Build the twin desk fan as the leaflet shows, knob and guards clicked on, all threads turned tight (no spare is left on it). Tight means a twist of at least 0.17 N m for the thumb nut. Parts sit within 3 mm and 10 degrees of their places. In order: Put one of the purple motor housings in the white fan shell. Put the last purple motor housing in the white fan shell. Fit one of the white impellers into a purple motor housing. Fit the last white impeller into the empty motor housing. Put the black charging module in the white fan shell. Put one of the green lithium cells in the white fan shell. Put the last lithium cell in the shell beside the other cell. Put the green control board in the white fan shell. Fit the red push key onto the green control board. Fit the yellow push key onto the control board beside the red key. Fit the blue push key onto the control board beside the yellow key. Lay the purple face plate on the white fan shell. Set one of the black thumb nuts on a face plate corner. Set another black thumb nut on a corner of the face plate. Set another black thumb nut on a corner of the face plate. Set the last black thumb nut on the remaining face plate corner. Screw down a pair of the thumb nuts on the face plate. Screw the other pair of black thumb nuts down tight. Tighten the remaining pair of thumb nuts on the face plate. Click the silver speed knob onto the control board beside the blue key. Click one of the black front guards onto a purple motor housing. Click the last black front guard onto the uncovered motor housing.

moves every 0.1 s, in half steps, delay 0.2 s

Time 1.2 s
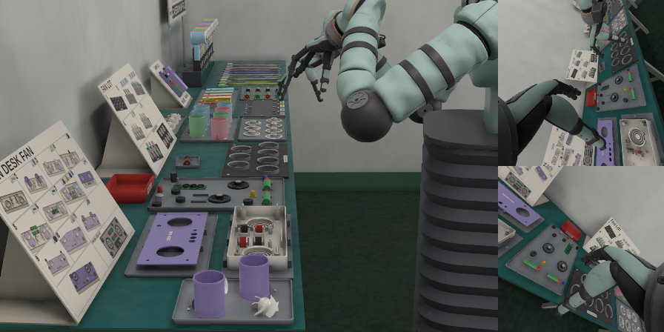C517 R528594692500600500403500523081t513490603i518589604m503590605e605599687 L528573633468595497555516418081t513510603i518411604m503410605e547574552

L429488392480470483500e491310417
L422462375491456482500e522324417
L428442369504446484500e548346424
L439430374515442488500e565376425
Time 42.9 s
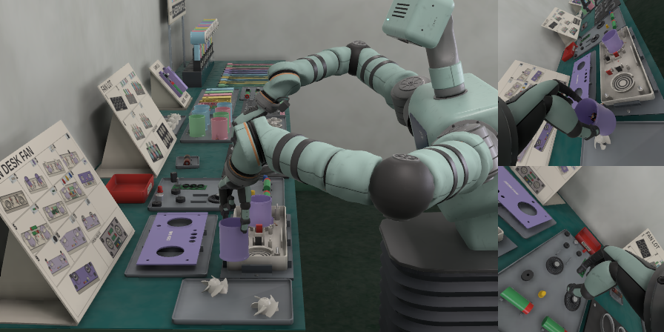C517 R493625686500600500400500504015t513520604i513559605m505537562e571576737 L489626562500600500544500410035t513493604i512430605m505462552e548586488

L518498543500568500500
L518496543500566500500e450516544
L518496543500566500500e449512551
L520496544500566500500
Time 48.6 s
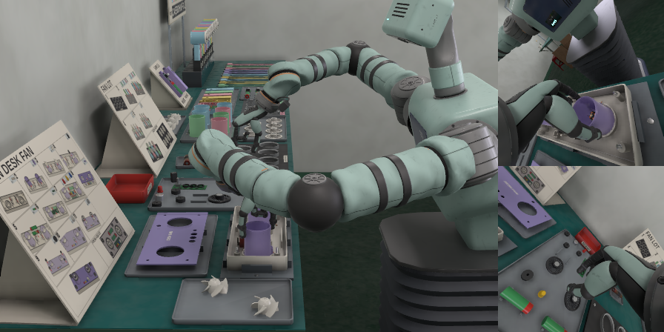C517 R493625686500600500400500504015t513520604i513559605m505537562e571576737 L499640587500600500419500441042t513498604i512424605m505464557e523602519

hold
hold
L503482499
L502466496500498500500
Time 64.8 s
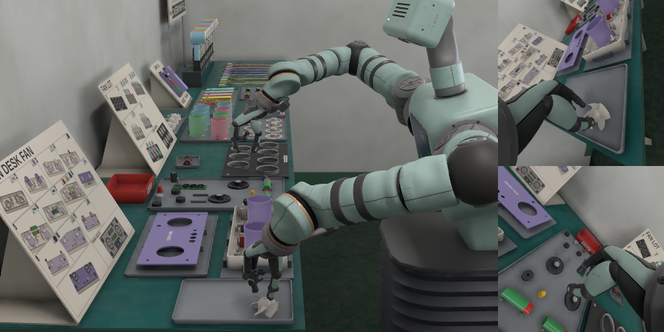C517 R493625686500600500400500504015t513520604i513559605m505537562e570576737 L500647531500600500572500430013t512479605i513442605m506463562e574577478

L503516499
hold
L502500501
hold
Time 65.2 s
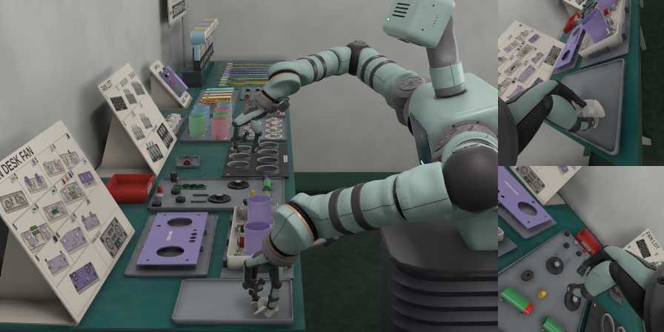C517 R493625685500600500400500504015t513520604i513559605m505537562e570576737 L501652531500600500572500430013t512479605i513442605m506463562e573579478

Lt501494500i500505500
hold
Lt500494500i500506500
Lt501496499i500504499
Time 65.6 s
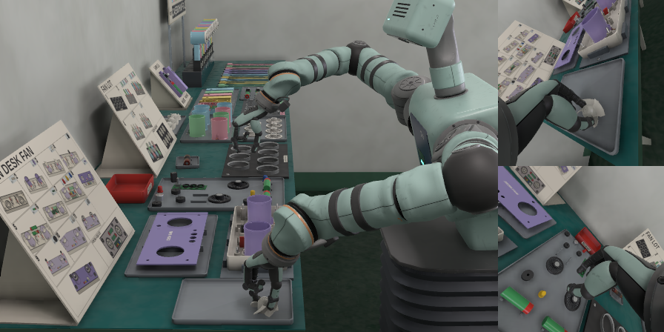C517 R493625686500600500400500504015t513520604i513559605m505537562e570576737 L500652531500600500572500430011t512477605i513444606m506463562e573579478

Lm500500499
Lm500500498
hold
Lm500500498
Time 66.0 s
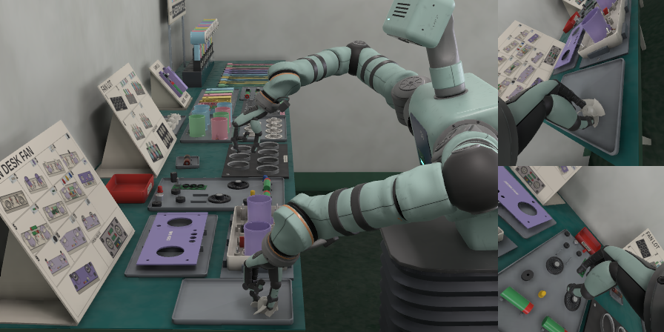C517 R493625686500600500400500504015t513520604i513559605m505537562e570576737 L500652531500600500572500430010t512477605i512445606m506463561e573579478

hold
L503488499
L503474499
L501452507
L501428521
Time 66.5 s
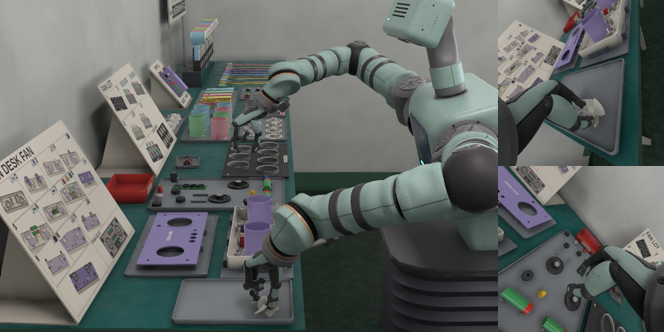C517 R493625686500600500400500504015t513520604i513559605m505537562e570576737 L500650531500600500572500430010t513477605i512445606m506463560e574578478

L500418545
L498420575e470500507
L496438599500498500500e442514513
L495464614e417528522
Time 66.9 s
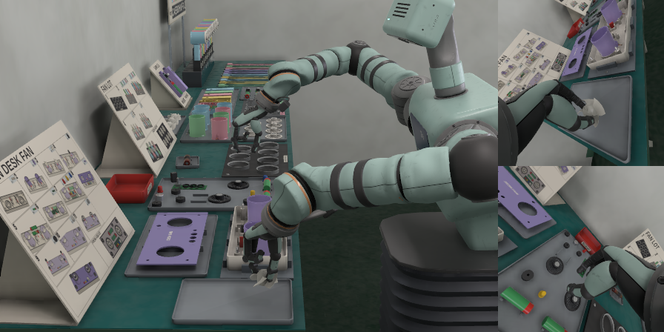C517 R493625686500600500400500504015t513520604i513559605m505537562e571576737 L500638536500600500572500430010t513477605i512445606m506463559e574575478

L497484620e405534532
L497494620502498501500t499496499
L496496617502496501500
L498498609
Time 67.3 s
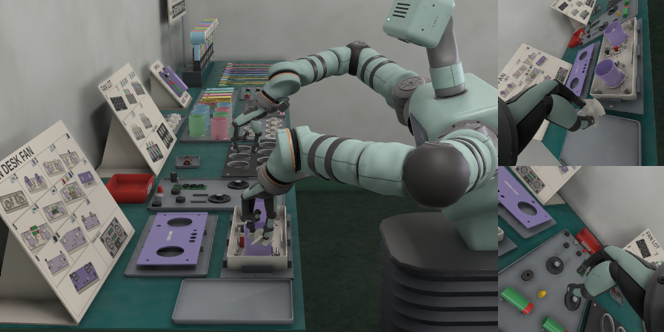C517 R493625686500600500400500504015t513520604i513559605m505537562e570576737 L499629563500600499573499431010t513477605i512445606m506463559e552581486

L500498588
L500500556
L502502528
L503504508
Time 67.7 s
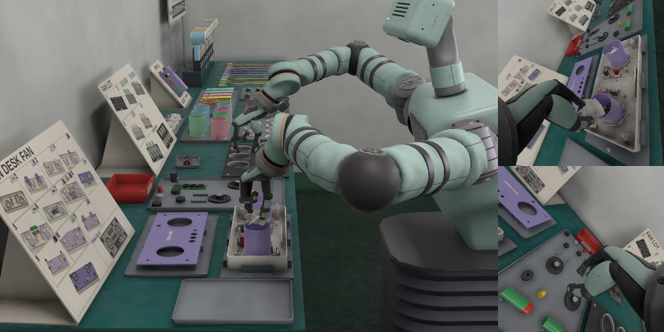C517 R493625686500600500400500504015t513520604i513559605m505537562e571576737 L498629584500600499574500432009t512476604i512445606m506463559e537585498

L503504499
L502506496
L501504498
L503502499
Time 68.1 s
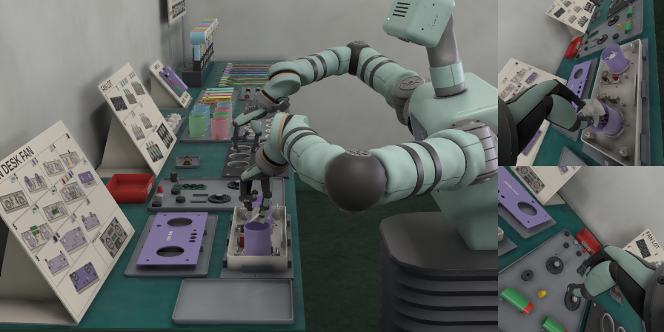C517 R493625686500600500400500504015t513520604i513559605m505537562e571576737 L498631587500600500574500432009t512476604i512445606m506463559e536587499

L503500499
hold
hold
hold
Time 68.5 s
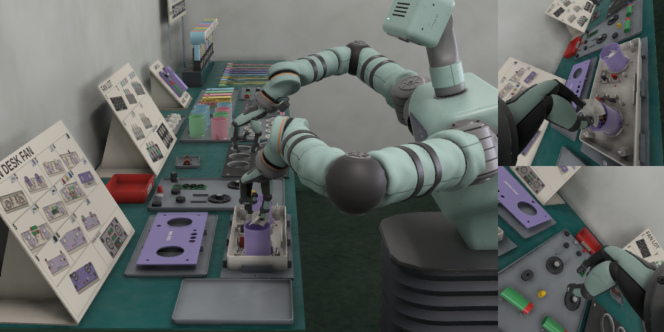C517 R493625686500600500400500504015t513520604i513559605m505537562e571576737 L498632586500600500574500432009t512476604i512445606m506463559e536587499

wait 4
L503496499500498500500
hold
L501498498503500499500
L499500497505502498500
L501504498
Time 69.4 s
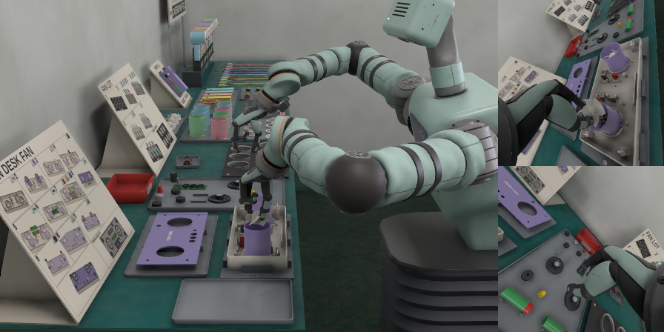C517 R493625686500600500400500504015t513520604i513559605m505537562e571576737 L498632586500600501574500433009t512476604i512445606m506463559e536587499

L503508499
L503508499
L503506499
hold
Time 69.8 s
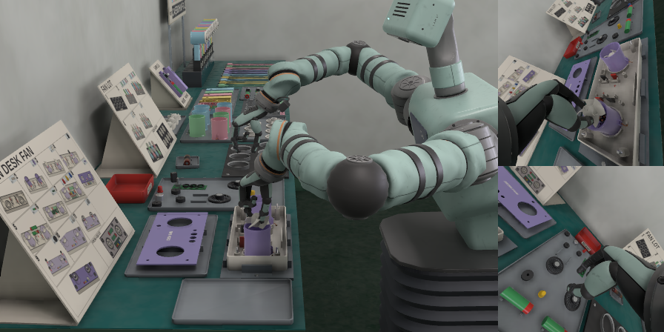C517 R493625686500600500400500504015t513520604i513559605m505537562e571576737 L498633586501600502574501432009t512476604i512445606m506463559e536588498

L503500499
hold
hold
hold
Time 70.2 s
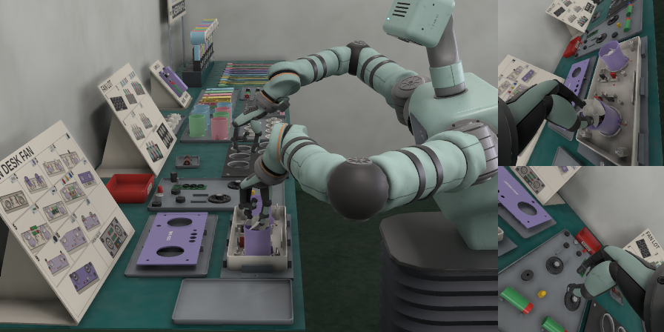C517 R493625686500600500400500504015t513520604i513559605m505537562e571576737 L498634586501600502574501432009t512476604i512445606m506463559e536589498

hold
hold
L501496498
hold
hold
L503498499
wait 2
L503500499
L503504499
L503510499
L503514499
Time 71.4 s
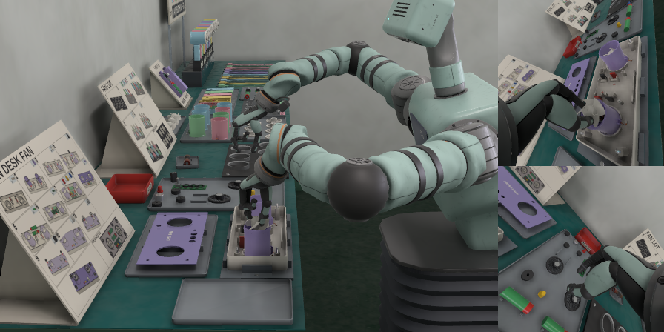C517 R493625686500600500400500504015t513520604i513559605m505537562e571576737 L498635586501600502574501432009t512476604i512445606m506463559e536589498

L501512498
L501506498t500498499
L503502499t500499500i500501500
Lt500501500i500499500
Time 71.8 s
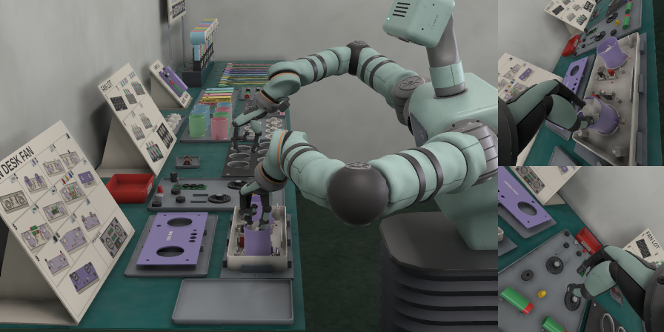C517 R493625686500600500400500504015t513520604i513559605m505537562e571576737 L498638586501600502574501432009t512476604i512445606m506463559e536591498

Lt500501500i500498500
Lt500502500i500498500
Lt500503500i500497500
Lt500505500i500496500
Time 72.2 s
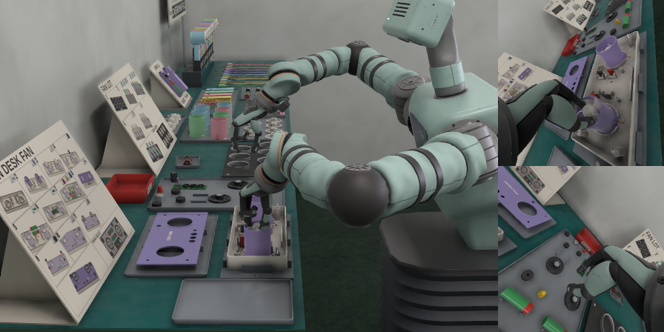C517 R493625686500600500400500504015t513520604i513559605m505537562e571576737 L498638586501600502574501432011t512477604i512444606m506463559e536591498

Lt500506500i500495500
Li500494500
Lt500506500
Lt500501501i499500501m499500503
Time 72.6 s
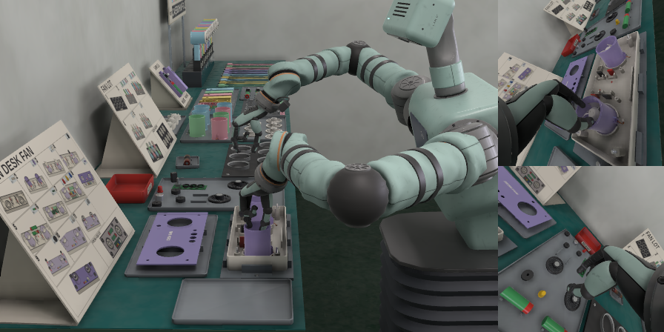C517 R493625686500600500400500504015t513520604i513559605m505537562e571576737 L498638586501600502574501432012t512478604i513443605m506463559e536591498

Lt501500500i500501500
Lt500499501m500500501
Lt500498500i500502499m500500498
Lt500498500
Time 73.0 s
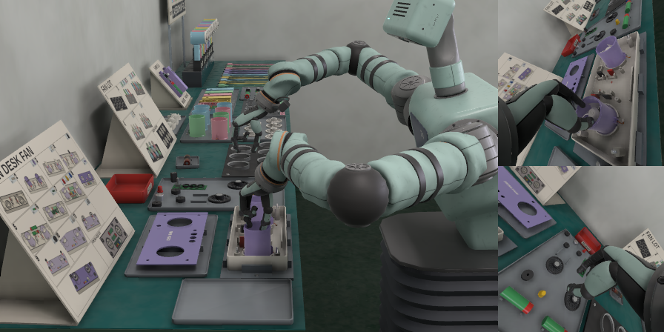C517 R493625686500600500400500504015t513520604i513559605m505537562e571576737 L498638586501600502574501432012t513478604i513443605m505463562e536591498

hold
Lm500500499
L503494499i500500501m500500503
L503480499t500499500m500500502
L501462498i500501500m500500501
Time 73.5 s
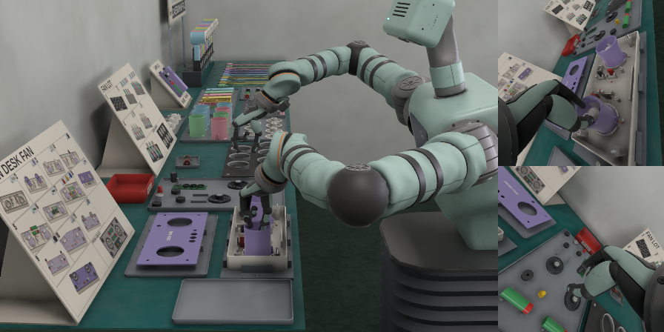C517 R493625686500600500400500504015t513520604i513559605m505537562e571576737 L498638586501600502574501432009t513476604i513445605m505464560e537591498

L501444494500498500500m500500501
L499436484501494498500t500501500
L497456467500488500500
L498484474
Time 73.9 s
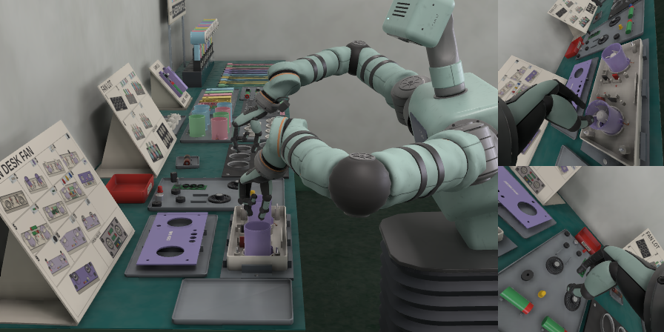C517 R493625686500600500400500504015t513520604i513559605m505537562e571576737 L498628584501600502575501434008t513475604i513445605m505464562e538585497

hold
hold
L500496496500498500500
L497494476500490500500
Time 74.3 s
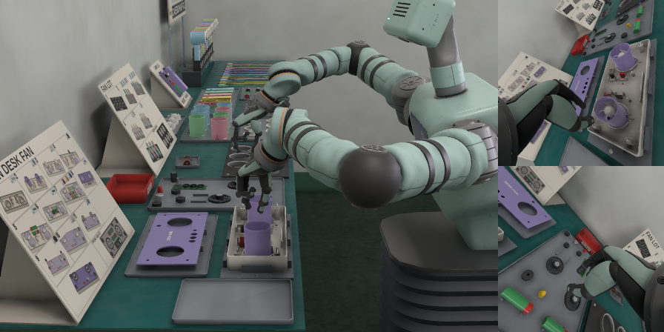C517 R493625686500600500400500504015t513520604i513559605m505537562e571576737 L497626581501600502578501437009t513476604i513445605m505464562e540583495

L492494451500482500500
L485494416498470499500
L481496387498458499500
L479498375498454499500
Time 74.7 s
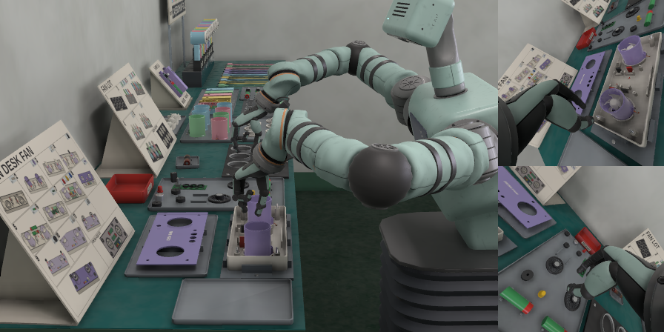C517 R493625686500600500400500504015t513520604i513559605m505537562e571576737 L494625570501600502586500448009t513476604i513445605m505464562e547581490

L478498376497454501500
L478498381497456501500
L480498391496460500500t500504500i500495500
L486496418496470500500t500510500i500490500
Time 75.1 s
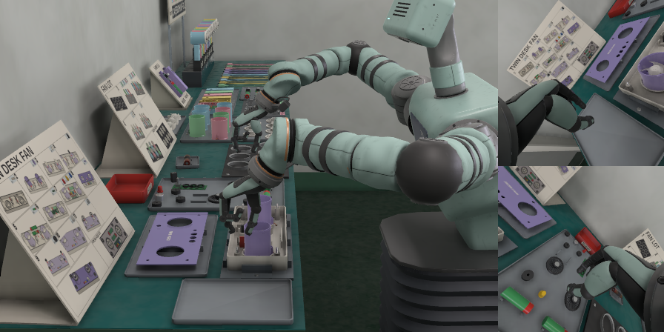C517 R493625686500600500400500504015t513520604i513559605m505537562e571576737 L489625543500600502598500480009t513476604i513445605m505464562e562577482

L492496449497480501500t500515500i500485500
L497498476t500514500i500486500
hold
hold
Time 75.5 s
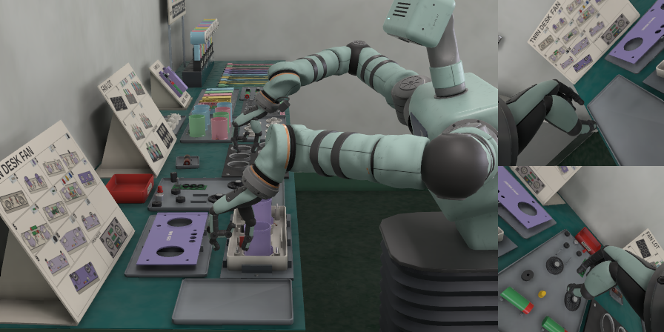C517 R493625686500600500400500504015t513520604i513559605m505537562e571576737 L487625531500600500600500496026t513487604i513433605m505464562e566575481

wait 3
L502496501
hold
hold
B500500501
B502498510
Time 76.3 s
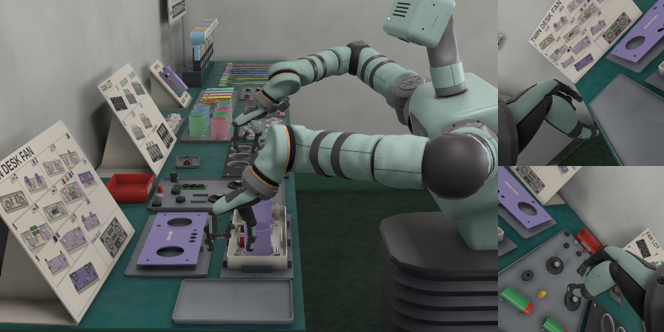C517 R493625686500600500400500504015t513520604i513559605m505537562e571576737 L486625531500600500600500496036t513494604i513427605m505464562e566575481

B505494527
L501498503 B508490544
B509488555
B510488559
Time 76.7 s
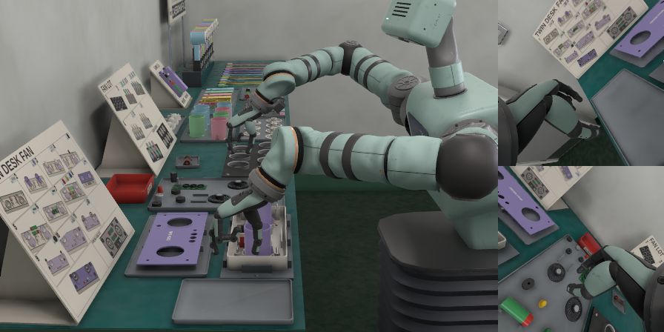C517 R488625680500600500400500498015t513520604i513559605m505537562e565576736 L490625525500600500600500502036t513494604i513427605m505464562e570575480

L503496499 B510488556
B508490545
B505494530
hold
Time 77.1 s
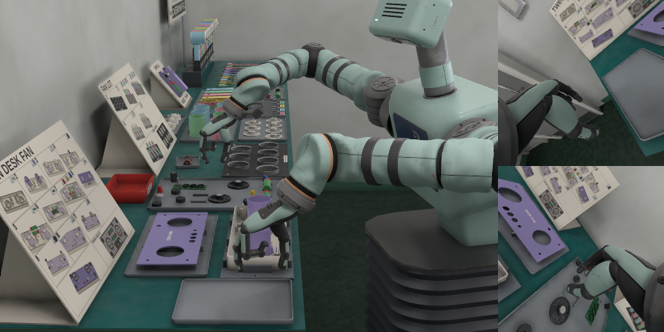C517 R473625662500600500402500481015t513520604i513559605m505537562e540576730 L501625510500600500598500518036t513494604i513427605m505464562e588575478

hold
hold
hold
hold
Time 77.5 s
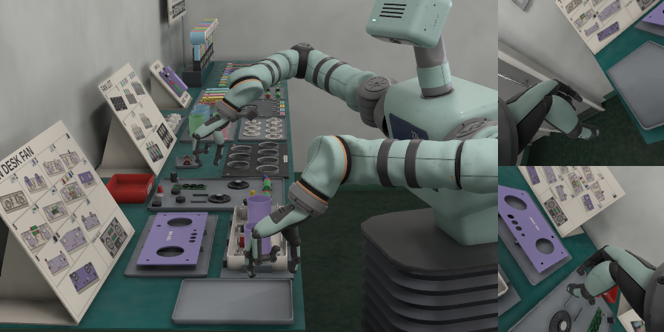C517 R470625658500600500403500478015t513520604i513559605m505537562e532576727 L504625506500600500598500522036t513494604i513427605m505464562e594575478

hold
hold
hold
hold
